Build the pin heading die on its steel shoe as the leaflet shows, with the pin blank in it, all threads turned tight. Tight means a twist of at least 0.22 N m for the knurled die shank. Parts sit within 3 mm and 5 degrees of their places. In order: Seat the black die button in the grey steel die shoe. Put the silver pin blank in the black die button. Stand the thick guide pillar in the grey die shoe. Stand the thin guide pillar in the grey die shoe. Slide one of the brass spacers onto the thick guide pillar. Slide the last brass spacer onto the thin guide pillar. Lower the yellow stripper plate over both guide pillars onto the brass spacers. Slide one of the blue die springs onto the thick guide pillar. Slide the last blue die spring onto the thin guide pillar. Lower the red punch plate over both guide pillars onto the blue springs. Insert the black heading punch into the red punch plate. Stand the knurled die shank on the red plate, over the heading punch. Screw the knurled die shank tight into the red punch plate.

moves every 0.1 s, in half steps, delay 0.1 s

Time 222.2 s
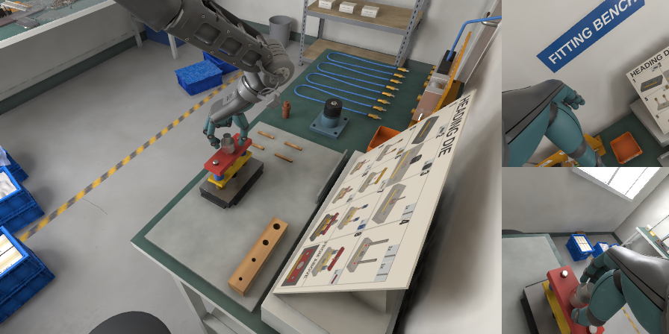C547 R483626382501600501402501478044t515517624i523576626m506576626r490540566e450519357 L580541417500600499417501556096t515512623i521394624m504394625r487393622e611501507

R500500502500440500500
R502500500
hold
hold
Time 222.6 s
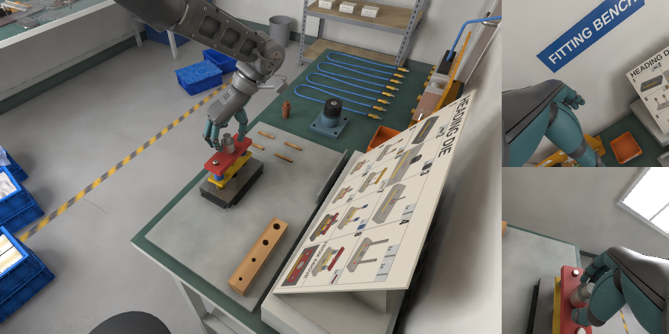C547 R483626382500600501412501453044t515517624i523576626m506576626r490540566e450520357 L580541417500600499417501556096t515512623i521394624m504394625r487393622e611501507

R498500500t500505500i500494500m500495500
hold
R498502500i500494500m500495500
Rt500503500i500494500m500495500
R500500500t500503500i500499500m500495500
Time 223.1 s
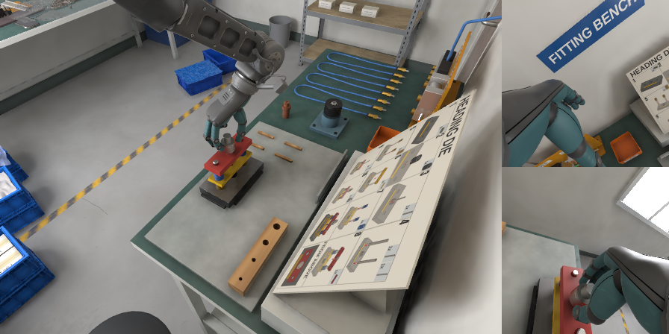C547 R483626382500600501411501454033t515522624i524570626m506571626r490540566e450520357 L580541417500600499417501556096t515512623i521394624m504394625r487393622e611501507

Rt500504500m500499499
Rt500504500m500501499
Rt500504500
R500500500t500505499i500494499m500495499
R500500500500506500500t501518495i499487497m500487497r500500498
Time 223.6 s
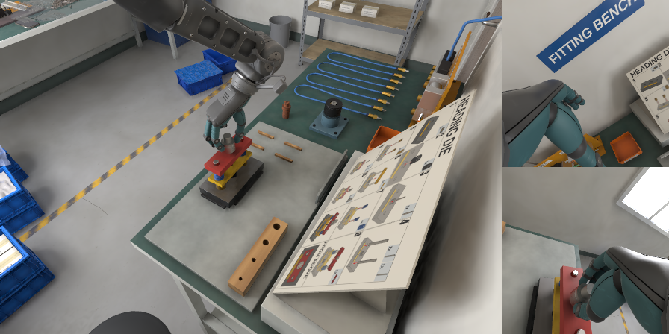C547 R483626382501600501411501454029t515526624i524570626m506571625r490540566e450520357 L580541417500600499417501556096t515512623i521394624m504394625r487393622e611501507

R498500500500544500500t503531488i498481494m500482493r500500497
R498500500500588500500t504533486i497482494m500482493r500500497
R500500500500608500500t504535486i497481494m499481493r500500497
R500500500500612500500r500500497
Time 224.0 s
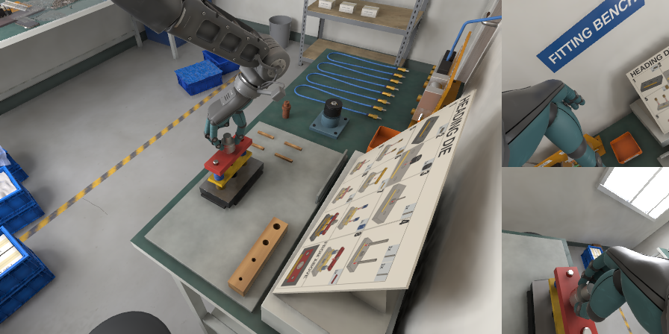C547 R482626382501600500400501494025t515528624i524567625m507568625r490540563e448520357 L580541417500600499417501556096t515512623i521394624m504394625r487393622e611501507

R498500502500610500500r500500497
R498500502500610500500t504535485m500482492r500501497
R500500502500610500500
R500500502500610498500i497482494r500501498
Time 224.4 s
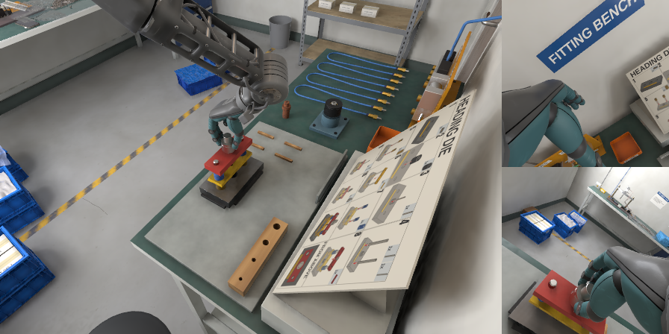C547 R482626382500600500428500569024t515527624i524566625m506567625r490541559e439517360 L580541417500600499417501556096t515512623i521394624m504394625r487393622e611502507

R500500502500610498500
R500500502500610498500r500501498
R500500502500610500500
R501500504500610498500
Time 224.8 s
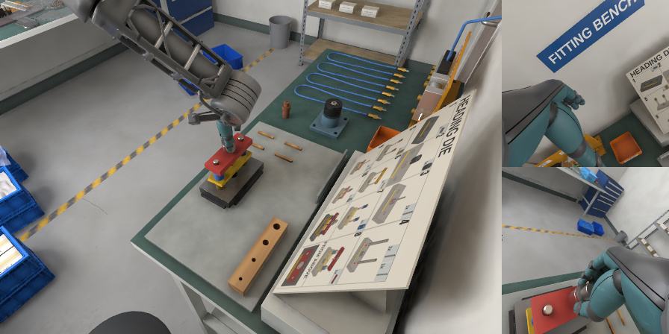C547 R482626382500600499502501600024t515527624i525566625m506567625r490542557e426511365 L580541417500600499417501556096t515512623i521394624m504394625r487393622e611502507

R501500504500610498500e443468537
R500500502500610498500
R500500502500610498500e449476540 Le502502500
R500500502500610500500
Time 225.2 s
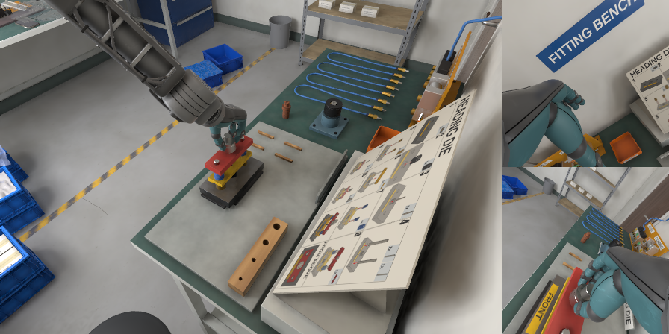C547 R482626382500600500574500567024t515527624i524566625m506567625r490542556e415505372 L580541417500600499417501556096t515512623i521394624m504394625r487393622e611502507

R500500502498610500500
R498502502498610500500e463502535
R500502500498610500500t505535485r500501500e487506515
R502500500498610498500e522504479 Le498500500
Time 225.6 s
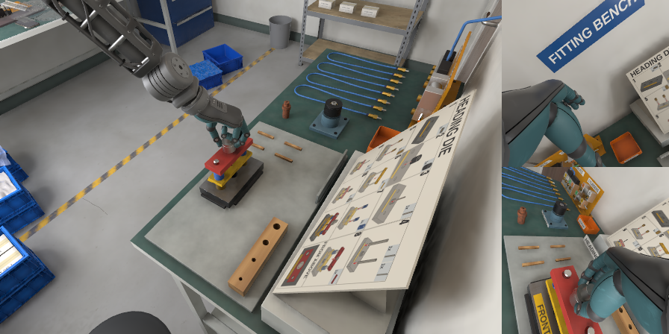C547 R482626382499600500600501491024t515527624i525566625m506567625r490542556e408504378 L580541417500600499417501556096t515512623i521394624m504394625r487393622e611502507

R502500500498610500500e550514450
R502500500498602500500
R500500500498564500500
R500500500498524500500
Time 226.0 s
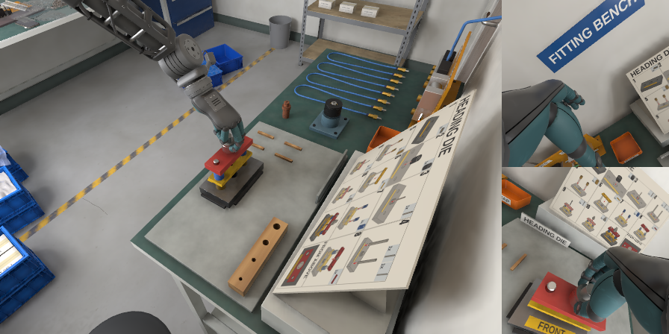C547 R482626382500600501566501425024t515527624i525566625m506567625r490543556e417508370 L580541417500600499417501556096t515512623i521394624m504394625r487393622e611502507

hold
hold
hold
hold
R502500500
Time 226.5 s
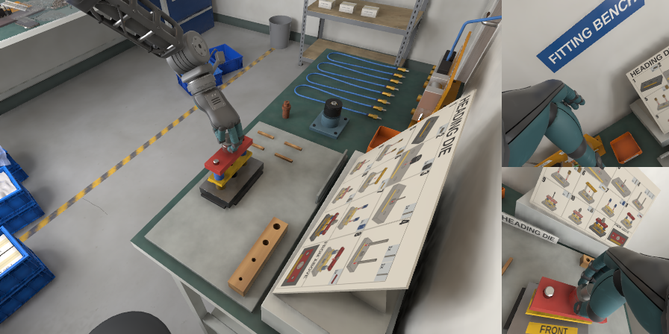C547 R482626382499600500563500422024t516527624i525566625m506567625r490543556e418508370 L580541417500600499417501556096t515512623i521394624m504394625r487393622e611502507

R503500497
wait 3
Rt502519494i498491497m500491497
Rt500499500i500499500m500499500
Rt500498500i500502500m500502500
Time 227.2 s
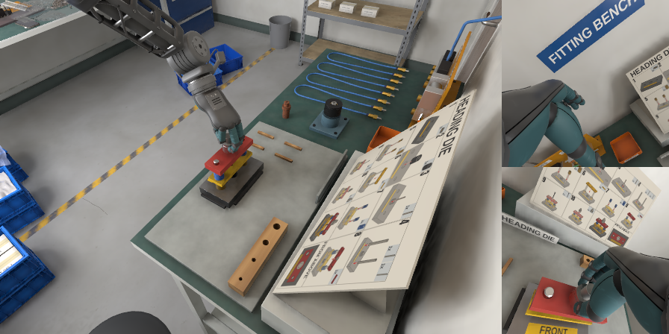C547 R483626382499600500563500422025t516526624i524566625m506567625r490543556e418508370 L580541417500600499417501556096t515512623i521394624m504394625r487393622e611502507

Rt500497500i500504500m500504500
Rt500492500i500510500m500511500r500499502
Rm500508500r500499505
Rt500495500i499505500m500504500r500499505
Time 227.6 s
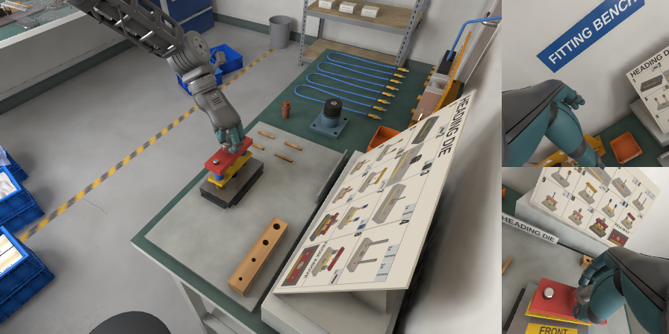C547 R483626382499600500563500422040t515519625i525573626m506575625r490542557e418508370 L580541417500600499417501556096t515512623i521394624m504394625r487393622e611502507

Rt500499500r500499506
Rt500501500r500499505
R500500502500500498500r500499504
R500500502502476498500r500499502
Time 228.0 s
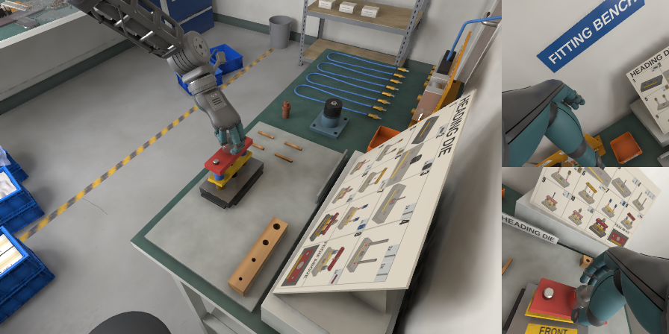C547 R483626382500600500563500422044t515517625i524576625m506576625r490541565e418508370 L580541417500600499417501556096t515512623i521394624m504394625r487393622e611502507

R500500500502432498500
R498500498500408500500
R496500501500410500500
R500500500500420500500
